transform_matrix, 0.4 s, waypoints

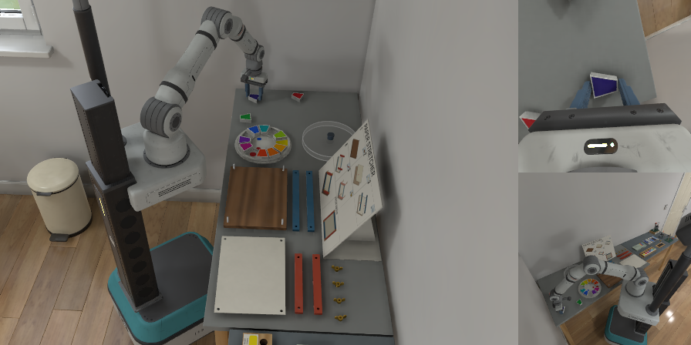R 620 287 23, 0 1 -100, -55 83 0, 51. Base. Camera -451 -1340 1414, 41 60 -69, 83 -55 1
matrix: -0.832 -0.554 0.001 0.620 -0.554 0.832 0.005 0.287 -0.003 0.004 -1.000 0.023; gripper: 0.051
base: 0.000 0.000 0.000

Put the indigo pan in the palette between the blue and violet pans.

matrix: -0.832 -0.554 0.001 0.620 -0.554 0.832 0.005 0.287 -0.004 0.004 -1.000 0.029; gripper: 0.041
